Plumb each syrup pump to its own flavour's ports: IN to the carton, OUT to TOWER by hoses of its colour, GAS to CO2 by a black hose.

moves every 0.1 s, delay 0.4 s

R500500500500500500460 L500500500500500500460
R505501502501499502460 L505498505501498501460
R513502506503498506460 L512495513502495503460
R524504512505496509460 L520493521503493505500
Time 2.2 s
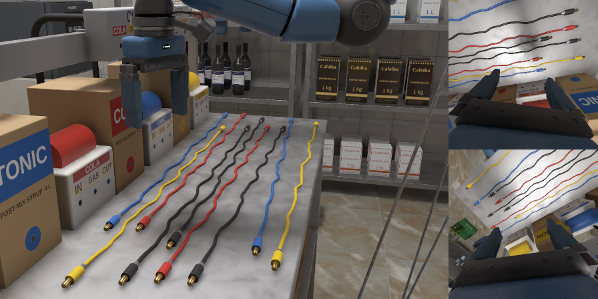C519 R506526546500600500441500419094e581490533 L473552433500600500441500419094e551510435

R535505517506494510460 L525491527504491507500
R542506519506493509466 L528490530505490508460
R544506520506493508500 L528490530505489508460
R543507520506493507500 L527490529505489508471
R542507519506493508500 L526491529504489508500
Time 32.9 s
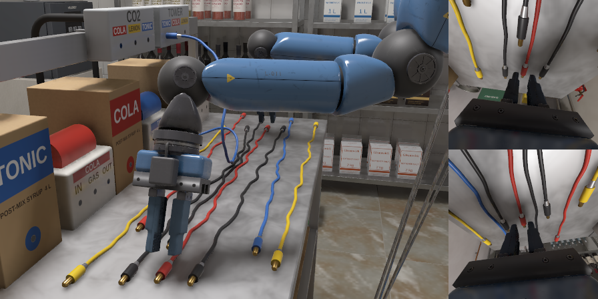C519 R530588565512591541404500527022e602529528 L480588387489591460596500474021e566527418

hold
R500500500 L500500500
hold
hold
hold
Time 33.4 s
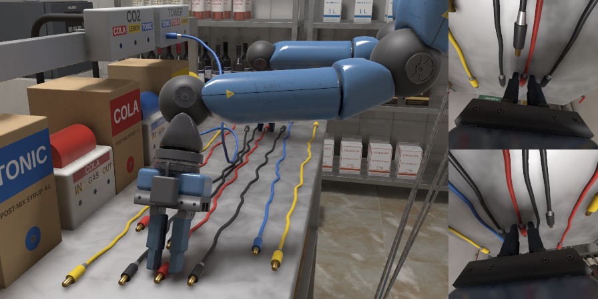C519 R529592565511591541404500527022e601529528 L480592387489591459596500473021e565527418

R500499500500500500479 L501499500500500500479
hold
R500500500 L500500500
hold
hold
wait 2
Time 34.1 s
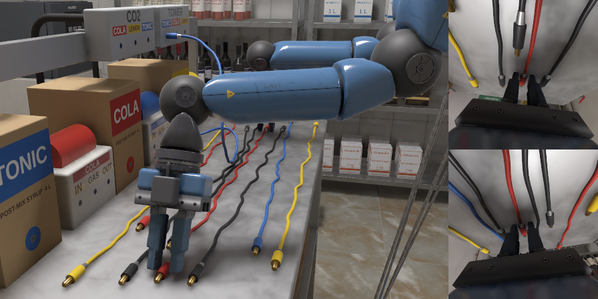C519 R529592565511591541404500527016e601529528 L480592387489591459596500473021e565527418

hold
hold
hold
L499500500
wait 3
R500486498500498500500 L501487502500502500500
R501471495500496500500 L501474505500504500500
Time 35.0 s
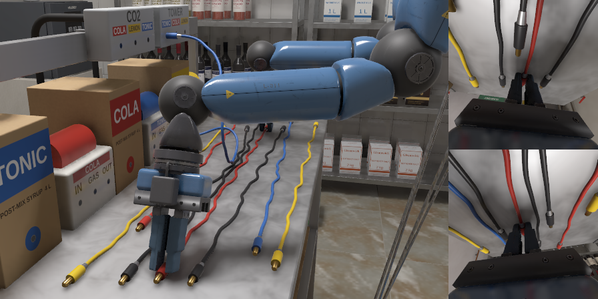C519 R529592565511591541404500527012e601529528 L480593387489591459596500473012e565526418

R510462492500492500500 L500472510500509500500
R520458490500488500500 L499477515500515500500
R528459489500485500500 L499483516500517500500
R531463488500483499500 L498488516500517500500
R524467489501483499500 L498491516500518500500
R512470490501482499500 L498492516500518500500
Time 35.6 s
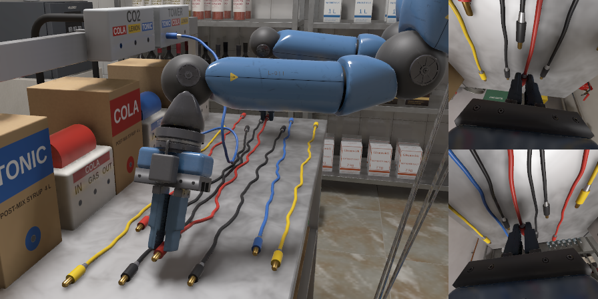C519 R532580562507591541402499518012e609530527 L479583390484591461593500463012e569528419

R500472490500481499500 L498493516500517500500
R492474491500482500500 L497493516500517500500
R486475491500482500500 L497495516500518500500
R481475491500482500500 L498495516500518500500
R477476492500482500500 L498494517501517500500
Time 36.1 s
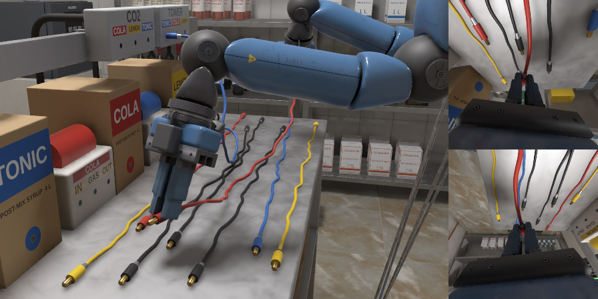C519 R543560556493590542401500484012e623531525 L479577399472591468575500434012e575529420

R475477492500482500500 L498494517501517500500
R475477491500482500500 L498495516500518500500
R475477491500481500500 L499495517500518500500
R475477492500481501500 L498495517500517500500
R475477492500482501500 L497495517500517500500
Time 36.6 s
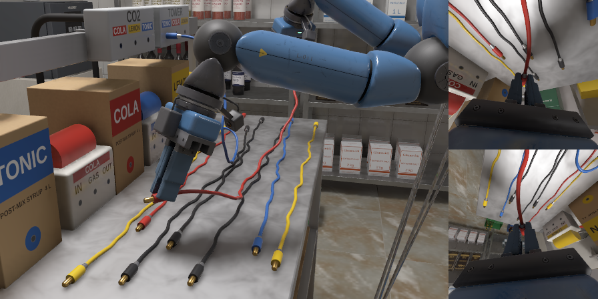C519 R534546551479590537413500451012e615531525 L477573409463591480548500412012e578530421

R475478491501483502500 L497495517500518500500
R475478491501483504500 L496496517500518500500
R475478492501483505500 L495497518501517500500
R474477492501483504500 L494498518501517500500
R470477493501482503500 L490500519500518500500
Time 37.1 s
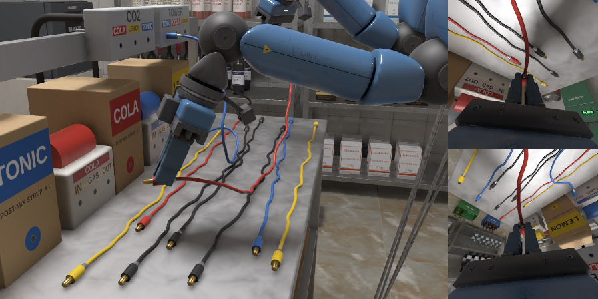C519 R520533546466590528436500424012e601529526 L476571418458591493516500401012e579530421

R466478494501483501500 L484504520500517500500
R462485499500487498500 L475511517500511500500
R461491504500492496500 L470516513500505500500
R470496506500497496500 L474514508
R482499505499499496500 L483509504
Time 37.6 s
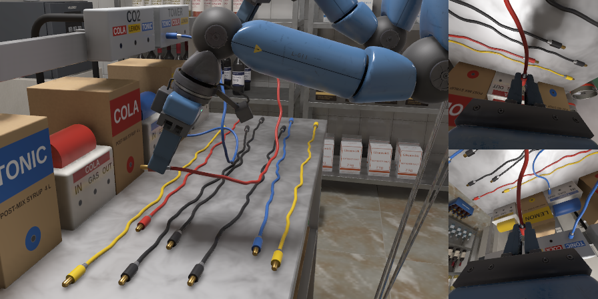C519 R504521542453587516465498406012e587524528 L471570428458591508481500402012e573529421

R493499502 L493503502
hold
hold
hold
hold
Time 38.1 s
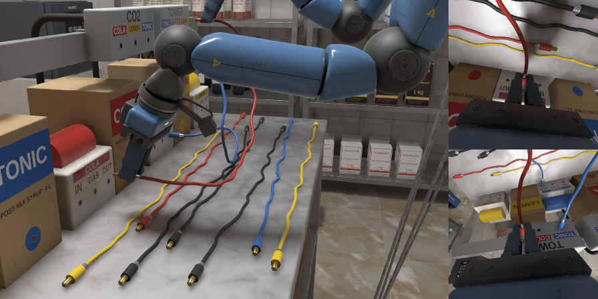C519 R488518543458590510475500403012e573517530 L459577434460591511474500403012e562526423

hold
hold
hold
hold
L499505509
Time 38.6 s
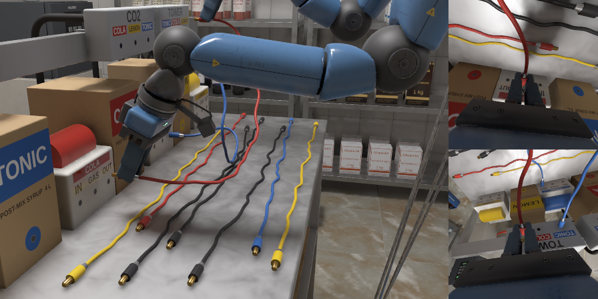C519 R488518543458590510475499403012e573517530 L459577434459591511474500403012e563526423

R500500500 L498512518
R499500500500500499500 L498514521
L497513520
L494509515
R501500500 L492504509
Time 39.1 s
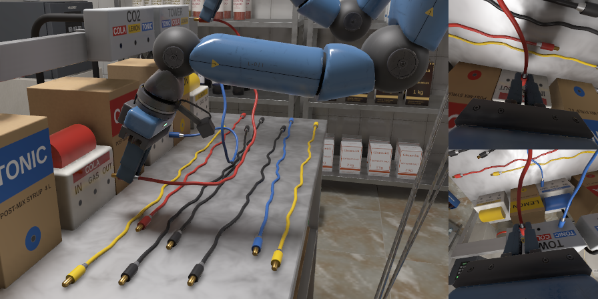C519 R488518543458590511475499403012e573517530 L458579437459591511474500403012e562525424

L491502504
L490502503
L488500503500500501500
L489498503500500502500
L491498502
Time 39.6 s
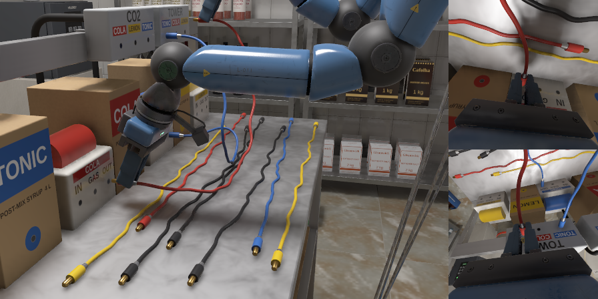C519 R488518543458590510475500403012e572517530 L455584445459591511474500403012e557523426

hold
hold
hold
L489498503501500503500
L485497504
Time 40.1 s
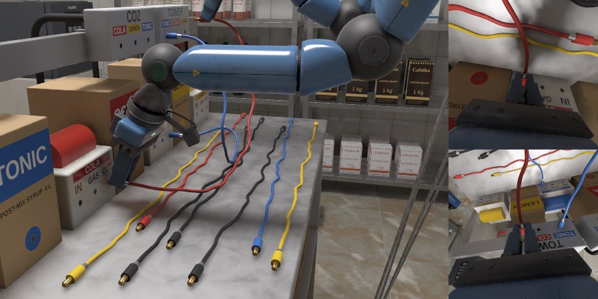C519 R489517543458590511475500403012e573517530 L452584445459591511474500403012e554522427

L483496504501500504500
L482496504
L481495505501500505500
L479495505501500506500
hold
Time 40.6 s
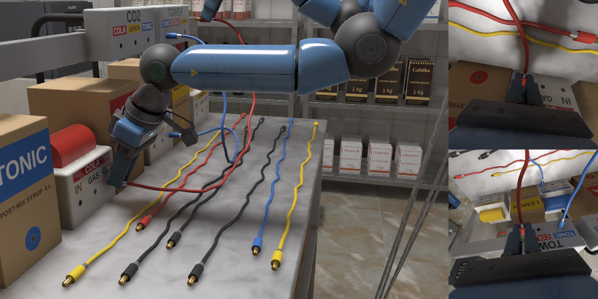C519 R489517543458590511475500403012e572517530 L451584446460591511474500403012e552521427

hold
L487497503501500505500
L494498501501500503500
L498499500500500501500
L501500500
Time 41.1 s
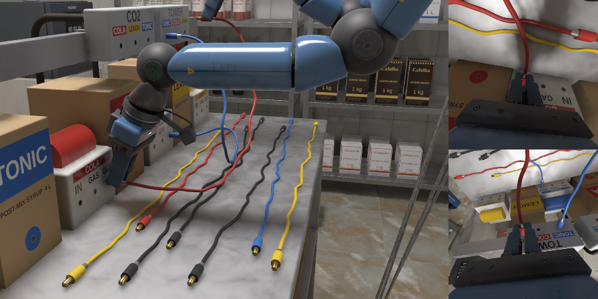C519 R489517543458590511475500403012e573517530 L451584446460591510475500403012e551520427

hold
L499500501
hold
hold
hold
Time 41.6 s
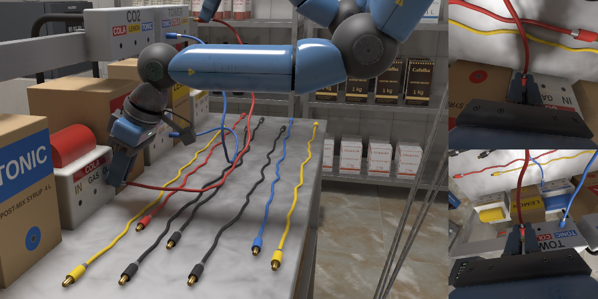C519 R488518543458590511475500403012e572517531 L451584446459591510475500403012e553521427

hold
R495505493 L500500500501500500510
R489511485 L500500500501500500509
R486514482500500499500
R486513484
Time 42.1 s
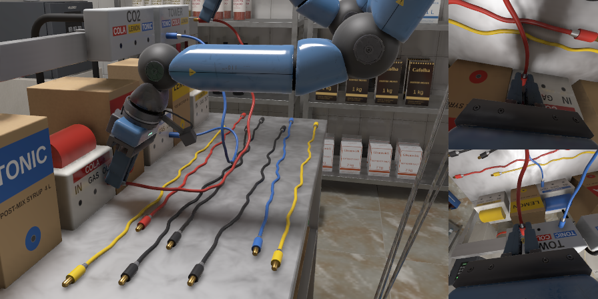C519 R488518543458590511475500403012e572517530 L451584446459591510475500403012e553521427

R487509491
R489505497500500500500
R490503501
R489502503
R489501503500500501500
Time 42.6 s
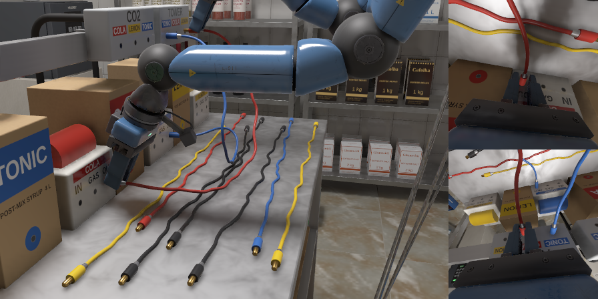C519 R481524536460591511475500403012e571516527 L450585446459591511475500403021e553521427

R490499503
R492499502
hold
R495499502501500502500
hold
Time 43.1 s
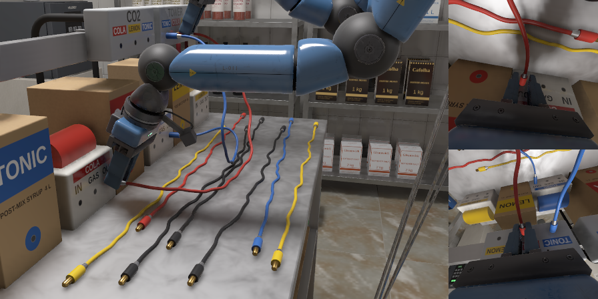C519 R476525536460591511475500403012e567514527 L451584446459591511475500403021e553521427

hold
hold
L498501501
L497502501
hold
hold
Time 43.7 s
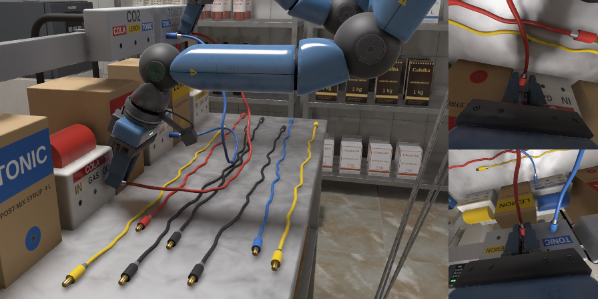C519 R476525537460591511475500403012e567514527 L451584446459591511475500403021e553521427

hold
R491500503500500503500
R487500504
R486499504501500503500
R485499505
R486499505501501504500
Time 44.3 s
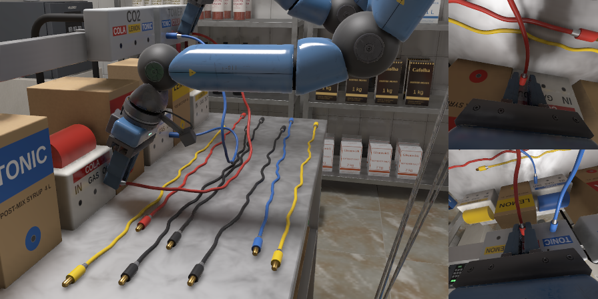C519 R475525537460591511475500403012e567513527 L450584446459591511475500403021e552521427

R485499505
R484499505
hold
hold
R490499503501501503500
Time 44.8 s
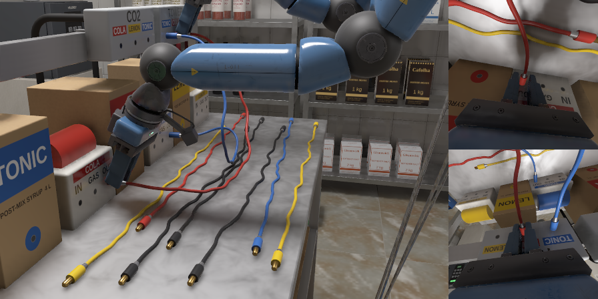C519 R474525537460591511475500403012e566512528 L451584446459590511475500403021e552521427

R495500502500500502500
R498500501500500501500
R501500500
R500500500
R499500500
hold
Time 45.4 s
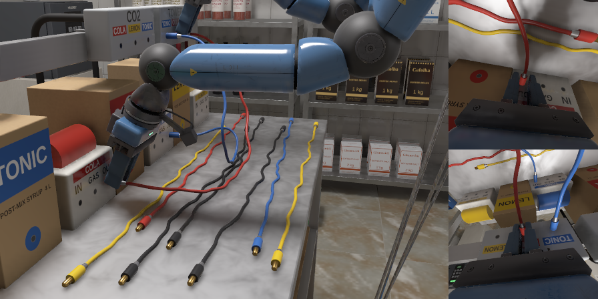C519 R474525537460591510475500403012e566513528 L450584446459591511475500403021e552521427

hold
R499500500500500500510
R500500500500500500509
hold
hold
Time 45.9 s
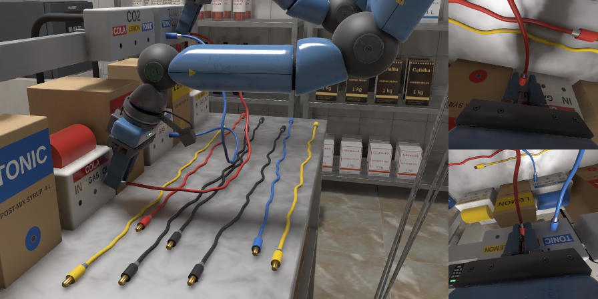C519 R474525537460591511475500403012e567513528 L450585446459591511475500403021e552521427

hold
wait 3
R504491499 L504492499
R511483497500501501500 L509484497500499500500
R522482495500506504500 L512483493500494500500
R532486494500510507500 L513485489500488500500
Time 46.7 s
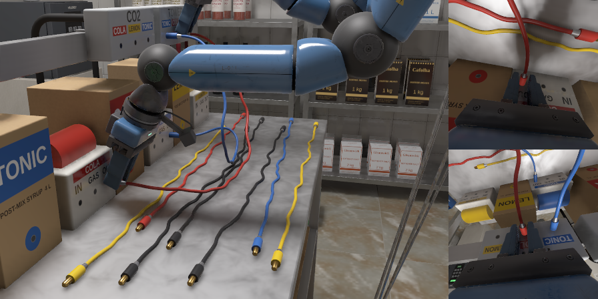C519 R475525537459591511475500403021e567513528 L450585446459591511475500403021e552521427

R537490495500513508500 L512487487500485500500
R537496497499516506500 L510491486500484500500
R534503501499517503500 L509494486500483500500
R530508507499518501500 L508495487500483500500
R525513513498518500500 L508495487500483500500
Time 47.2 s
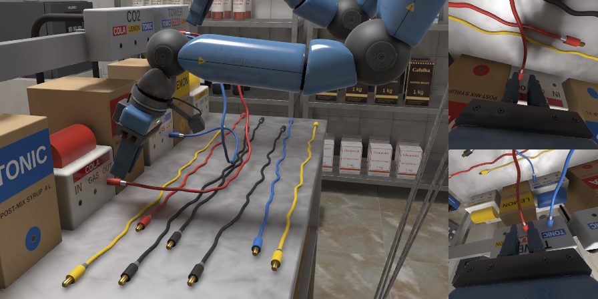C519 R485518535454587515465498406021e576519525 L455577442458591506487500401021e560524426

R522516517498518500500 L509494487500483500500
R519517521499518499500 L510494487500483500500
R517519524499517498500 L510494487500483500500
R515522525499517497500 L509495486500483500500
R514522526499517497500 L509495486499483499500
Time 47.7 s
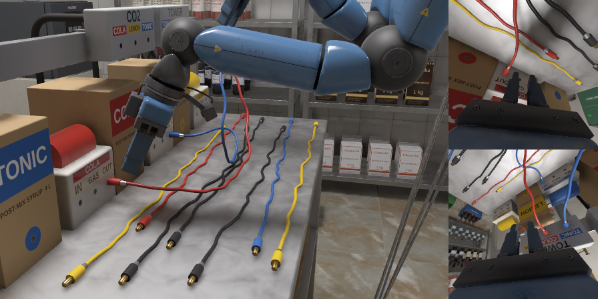C519 R502522538457586528436493423021e588525524 L461574435458591492520501402021e564526426

R513522525498517496500 L509494487499483499500
R513521525498517496500 L509494488500483500500
R514521526499517496500 L510495487500483500500
R514521525499517497500 L510495487500484500500
R514521525499516498500 L510495487500484500500
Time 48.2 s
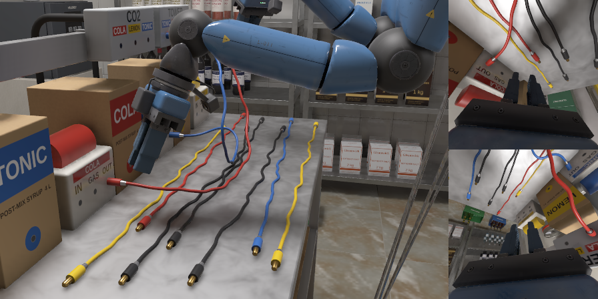C519 R511533552472588538414495449021e593527527 L466570427463591479551500414021e566527426

R514522526499517498500 L510496487500483500500
R514522526500518499500 L510496487500483500500
R513522526500517499500 L510497487500483500500
R514524525500517500500 L510498487500483500500
R513526525500517500500 L510499488500483499500
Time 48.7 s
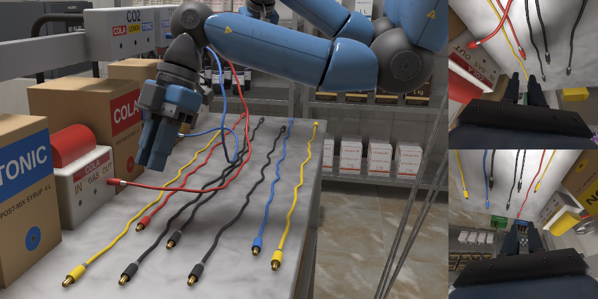C519 R519545567491591541402499480021e595527530 L472568420472591468576501435021e566527425

R513531524500516500500 L510503488500483499500
R511535521501515500500 L510509488499484500500
R507539513501510500500 L508521492499488500500
R503538506 L505530496500493500500
R501530501500501500500 L502527498
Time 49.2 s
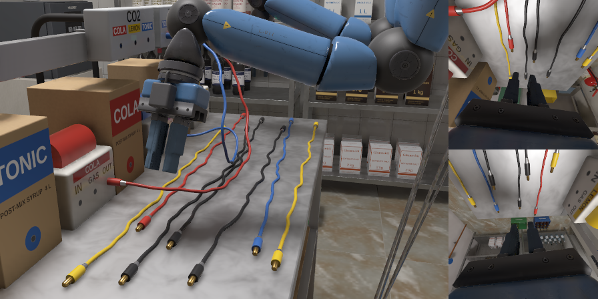C519 R526560581506591541401500513021e596527533 L477567413484591461593500463021e564526425

R500519500 L501519499
R500508500 L500509500
hold
R500500500
hold
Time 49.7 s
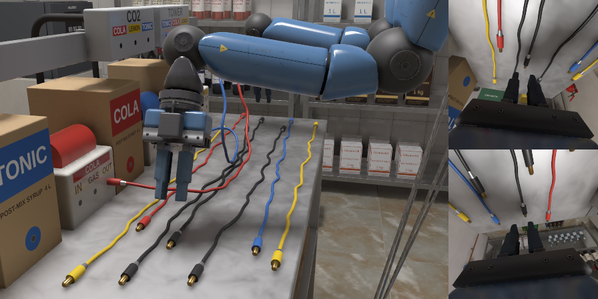C519 R529579586512590541403501526021e597527534 L480579410491590458598500478021e565526424

hold
hold
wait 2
L502499499
hold
hold
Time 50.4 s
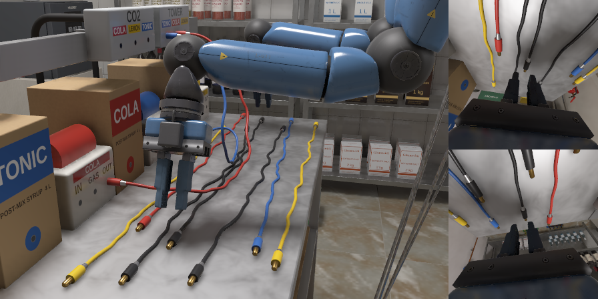C519 R529580586511591541403500526021e597527534 L480580410490591459598500478021e565526424

hold
R498513502500499501500 L502513498500501500500
R496525503 L505525497500503500500
R497524502 L504525497
R499518501 L501518499
R500513500 L500512500
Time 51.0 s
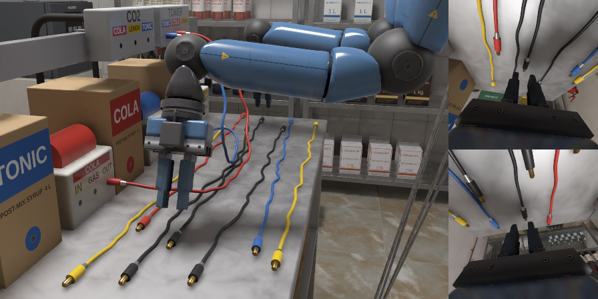C519 R528581586511591541403500526021e597527534 L480581410490591459597500478021e566527424

R500509500 L501509500
R500504500
L500501500
hold
hold
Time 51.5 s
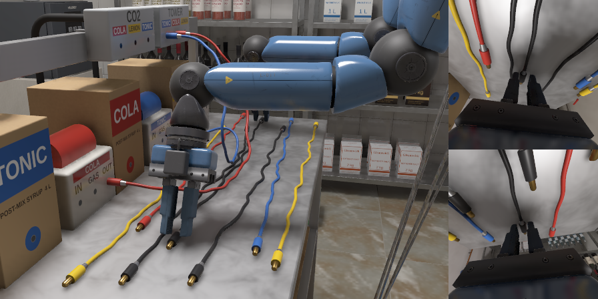C519 R527592587510591541403500525021e595527535 L482592409489590459597500475021e567527424

R500500500500500500479 L500500500500500500479
hold
hold
hold
hold
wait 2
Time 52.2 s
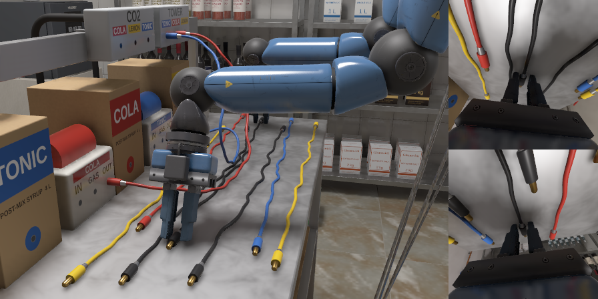C519 R527593587510591541403500525021e595527535 L482593409489591459597500475016e566527424

hold
R508488498500499500500 L508488498500501499500
R517476495500497500500 L517476496500502499500
R529469492500496500500 L527470493500504499500
R538467489500496500500 L535467490499505498500
R544471488500495499500 L542470488498506497500
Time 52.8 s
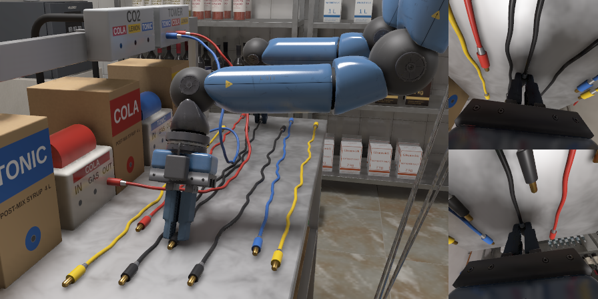C519 R528592587510591541403500525012e597527534 L482592409490591459597500475012e568527424

R547476487500494499500 L545476488498506497500
R548480486500494499500 L546480488499506497500
R548481485500494499500 L547481489499507497500
R545479482500492499500 L547480493498509497500
R539476477500489499500 L544477500498511497500
